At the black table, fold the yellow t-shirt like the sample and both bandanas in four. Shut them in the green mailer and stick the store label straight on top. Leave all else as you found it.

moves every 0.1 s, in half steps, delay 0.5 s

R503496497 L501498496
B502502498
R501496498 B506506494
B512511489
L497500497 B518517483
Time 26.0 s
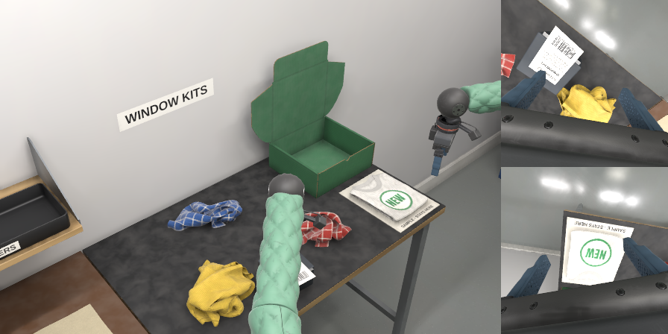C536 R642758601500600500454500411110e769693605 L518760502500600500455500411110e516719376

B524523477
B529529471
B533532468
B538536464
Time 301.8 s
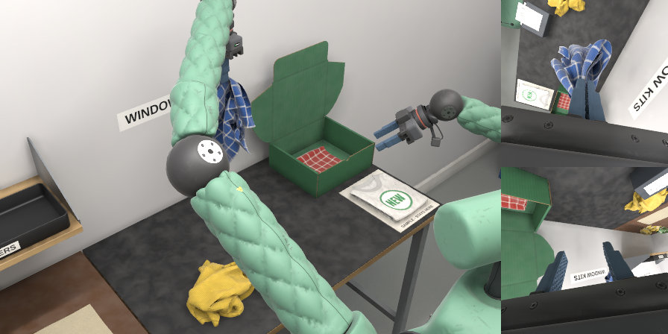C536 R585727588420560510488501401054e740745563 L480671577501600500422500563002e475651454

R442488483503508511500 L510498508500480500500
R441488482501510511500 L511498506502478501500
R438488484501510511500 L508496507502478501500
R440488484503510511500 L506496506500480500500
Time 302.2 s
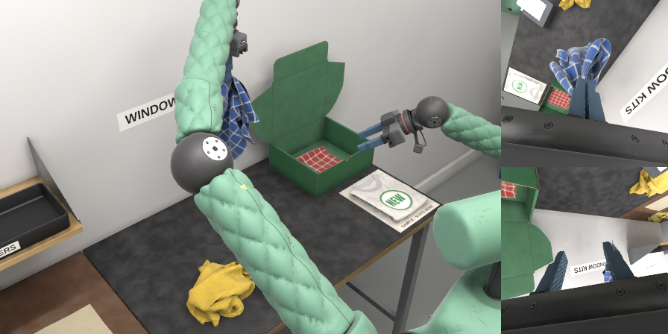C536 R570725584416552518480501402053e726757571 L482670579500600500413500549002e478651456

R452492486503508509500 L509496505501484498500
R466492489502506507500 L509498503500488500500
R484494492
R496494494 L501496496500498500500
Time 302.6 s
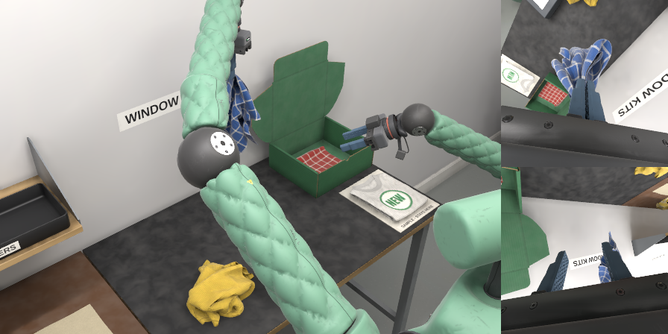C536 R559724582414546523474500403051e710765578 L484671581500600501407500537002e481649458

hold
hold
L499498496
hold
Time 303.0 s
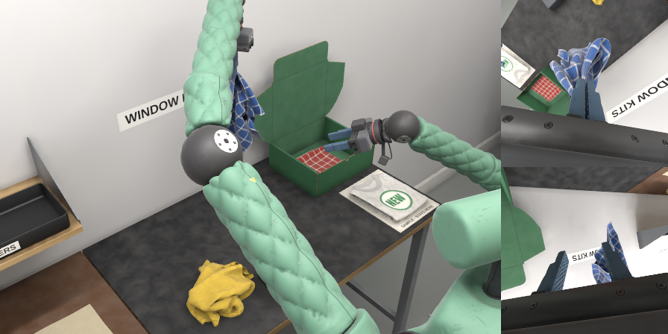C536 R550723580413541528470500405051e700769580 L485671583500600500404500527002e482649460

hold
L499498496
hold
hold
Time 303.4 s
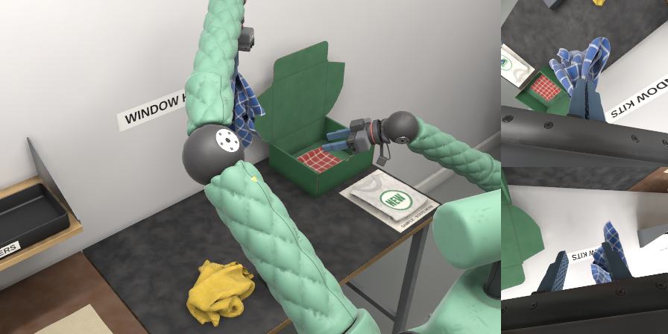C536 R550723580413541528469500405051e700769580 L485670583500600500404500526002e482649460

hold
hold
hold
hold
